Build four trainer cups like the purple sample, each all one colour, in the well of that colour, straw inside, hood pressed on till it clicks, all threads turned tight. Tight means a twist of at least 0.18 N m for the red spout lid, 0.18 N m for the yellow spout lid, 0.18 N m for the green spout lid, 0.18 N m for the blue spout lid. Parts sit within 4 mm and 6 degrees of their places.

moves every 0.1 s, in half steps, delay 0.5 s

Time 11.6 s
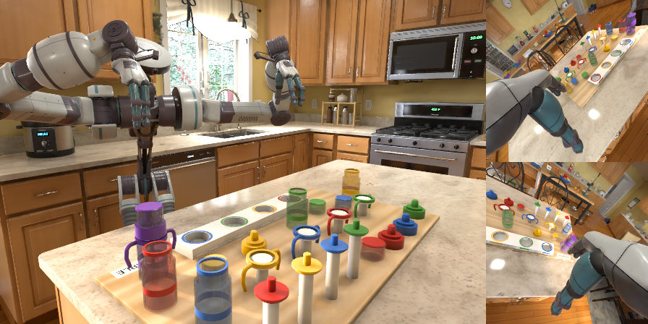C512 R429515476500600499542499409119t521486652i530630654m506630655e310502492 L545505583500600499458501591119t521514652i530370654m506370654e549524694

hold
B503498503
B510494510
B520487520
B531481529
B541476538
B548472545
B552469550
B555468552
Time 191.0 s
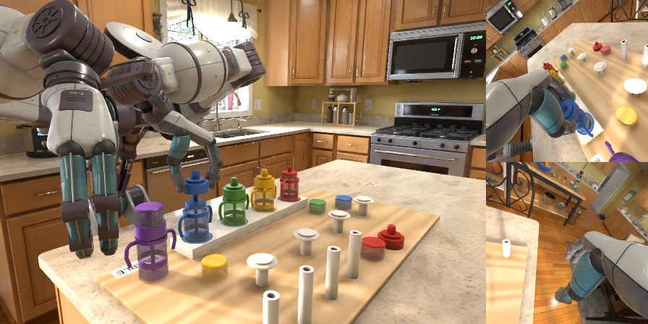C512 R458535342501600499533499406080t521508654i534609655m509608655e340491410 L474546428501600498422500438050t521478653i534408654m509408654e501477511

L497532503
L499532501
L499530501
L500526500
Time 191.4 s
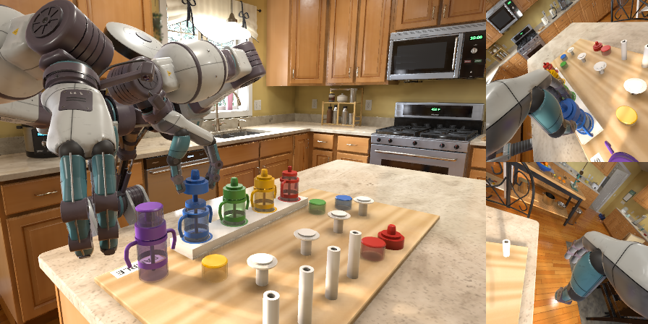C512 R457535342501600499533499406080t521508654i534609655m509608655e340491410 L474547428500600499422499438050t521478653i534408654m509408654e501478511

L500522500
L500516500500504500500e510520501
L500510500500518500500e517522505
L500512500500536500500e522512512
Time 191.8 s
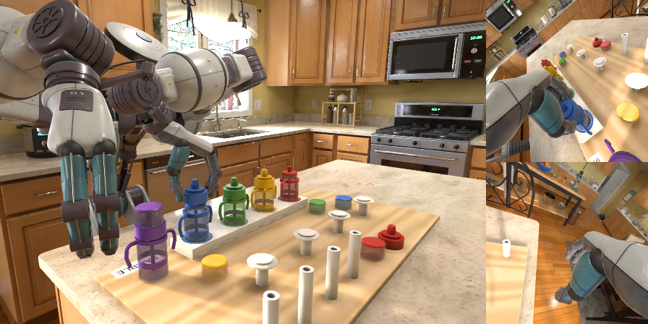C512 R457535342501600499533499406080t521508654i534609655m509608655e340491410 L473554429500600499422500438050t521478653i534408654m509408654e502482510

L500512500500564500500e535500527
L499512501500590500500e549496541
L500512503500602500500e561488558
L501512501500606503500e565486568
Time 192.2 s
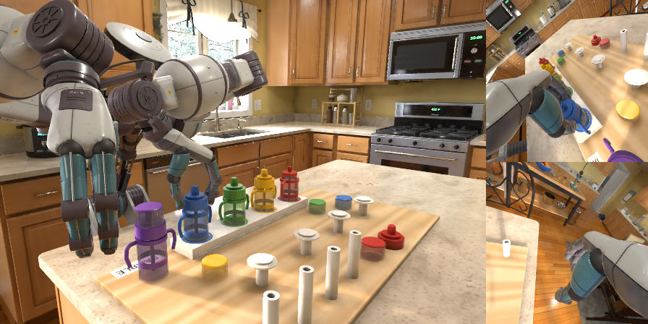C512 R457535342501600499533499406080t521508654i534609655m509608655e340491410 L473556429500600499418500442050t521478653i534408654m509408654e504485510

L501512501500606503500e577508576
L500512503499606501500
L500512503499606501500
L502512504500606503500e576532589
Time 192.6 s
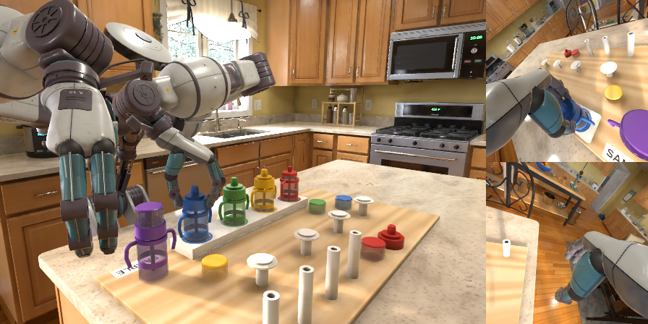C512 R457535342501600499533499406080t521508654i534609655m509608655e340491410 L473556429501600499400501496050t521478653i534408654m509408654e512483518

L503512503500600503500e567536583
L503512503500594503500e556538572
L503512503500588503500e544546556
L503512503499580504500e535546544
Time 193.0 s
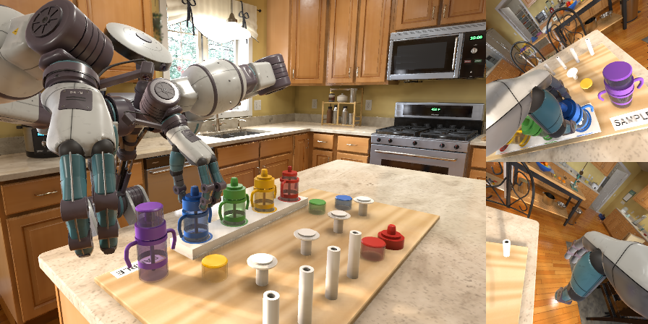C512 R457535342501600499533499406080t521508654i534609655m509608655e340491410 L474556429501600500426501567050t521478653i534408654m509408654e528485534

L503512503500574503500e525546529
L503512503500572503500e517550514
L503512500503570503500
L503512500503570503500e507578490
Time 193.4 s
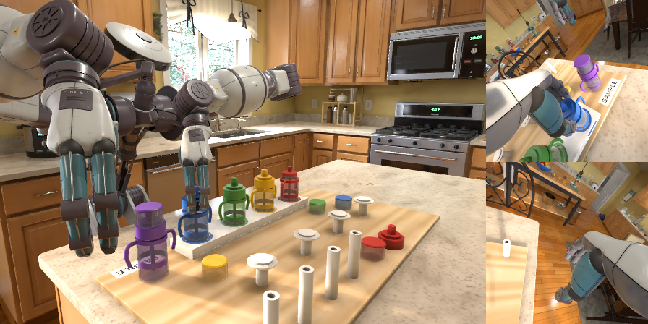C512 R457535342501600499533499406080t521508654i534609655m509608655e340491410 L474556429502600500486500599050t522478653i534408654m509408654e538491548

L501512499501574501500e499620475
L503512500501578501500e483638454
L503512500501580501500e472604446
L501512499503578500500
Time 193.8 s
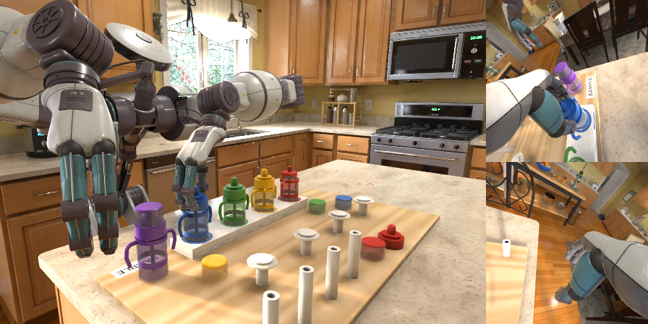C512 R457535342501600499533499406080t521508654i534609655m509608655e340491410 L474557429502600499538500592050t522478653i534408654m509408654e542500551

L501512499503568500500
L501512499503540500500
hold
hold
